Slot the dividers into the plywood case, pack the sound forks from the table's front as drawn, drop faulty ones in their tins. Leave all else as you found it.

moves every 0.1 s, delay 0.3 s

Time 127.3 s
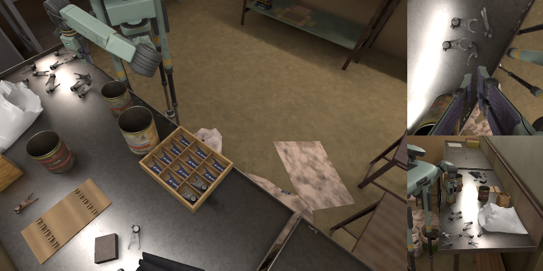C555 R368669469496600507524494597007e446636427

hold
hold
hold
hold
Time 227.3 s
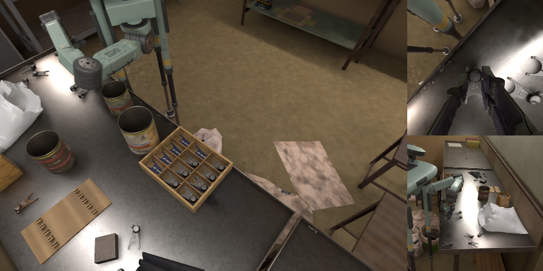C555 R344698496514599500504500400020e390648425

R518491455495470499500
R521497449495468499500e558493494
R521500449495468500500e558494498
R521500448494469500500
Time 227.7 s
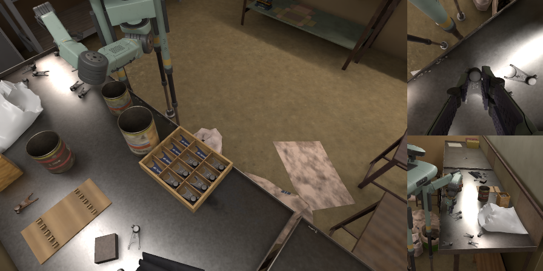C555 R347687488513599500528496404020e401642423

R520500448494469500500
R520500448494468500500
R521500448494468500500
R521500447494468500500
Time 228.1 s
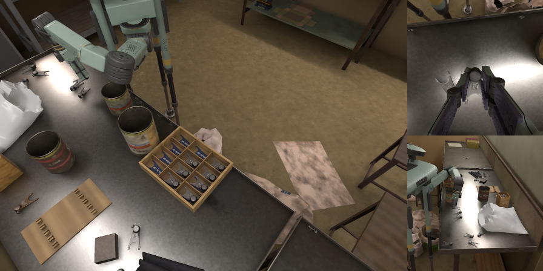C555 R356687466514599500569490428020e426640422

R521500447494468500500
R520500448494469501500
R520500448494469501500
R520500448495469501500
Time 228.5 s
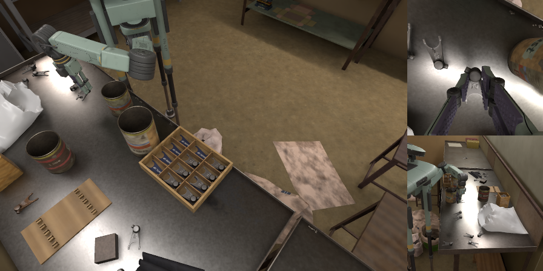C555 R365687443514599499594487470020e444639425

R520500448495469501500
R520500447494468501500
R520500447494468500500
R520500448494468500500
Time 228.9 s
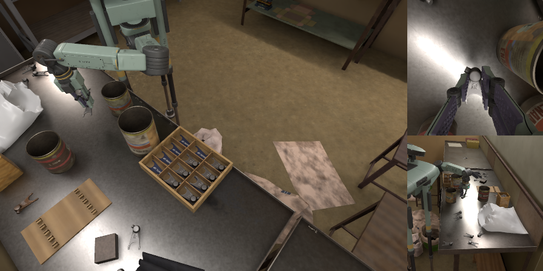C555 R374687420513599499598487518020e455638430

R520500447494468501500
R520500448494469501500
R519500448494469501500
R519500448494469501500
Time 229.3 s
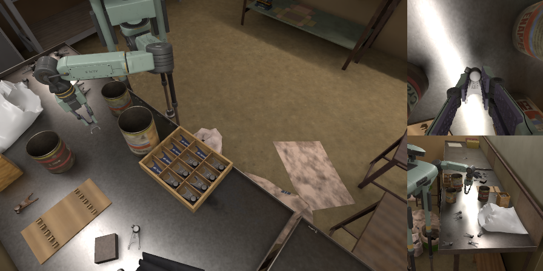C555 R383687397513599498578491562020e459637432

R520500448494469501500
R522500448494467501500
R524500450494465501500
R528500455493463502500
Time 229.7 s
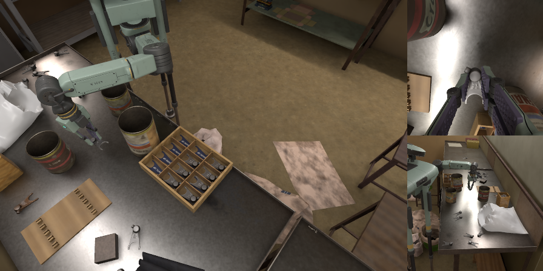C555 R392687375513599497541498591020e456637430

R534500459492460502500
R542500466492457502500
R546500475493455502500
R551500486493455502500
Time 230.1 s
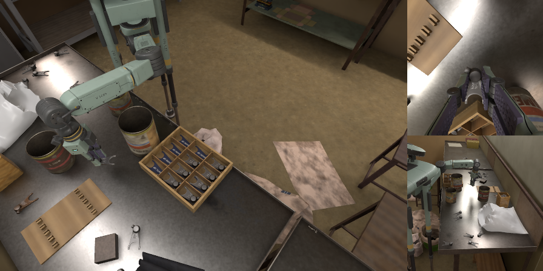C555 R404687353512599496488505599020e450639427

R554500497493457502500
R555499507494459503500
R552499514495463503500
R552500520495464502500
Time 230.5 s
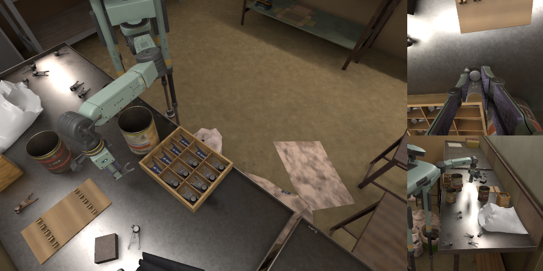C555 R424687342512599494430513570019e452640427

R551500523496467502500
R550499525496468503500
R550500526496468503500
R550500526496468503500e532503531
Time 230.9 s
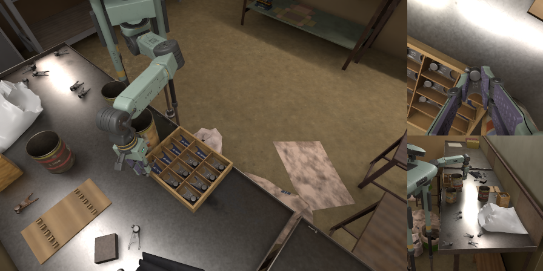C555 R447687347512599493403513518019e468638437

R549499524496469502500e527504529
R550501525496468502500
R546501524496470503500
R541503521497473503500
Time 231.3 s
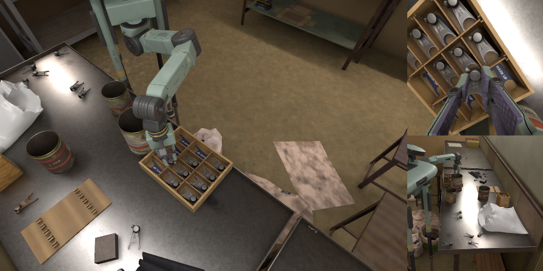C555 R469687358511599492405508470019e483637451

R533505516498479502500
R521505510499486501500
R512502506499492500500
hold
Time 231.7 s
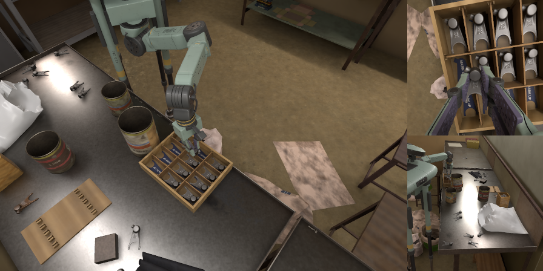C555 R489688368511599491427502431019e492637463

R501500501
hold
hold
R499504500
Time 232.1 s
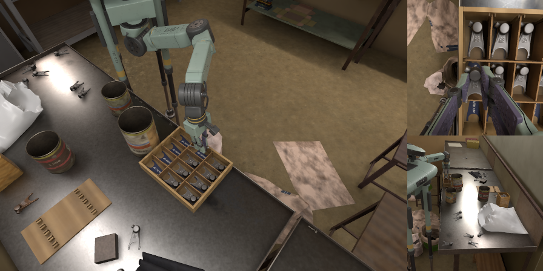C555 R496689371512599491438500422019e494637467

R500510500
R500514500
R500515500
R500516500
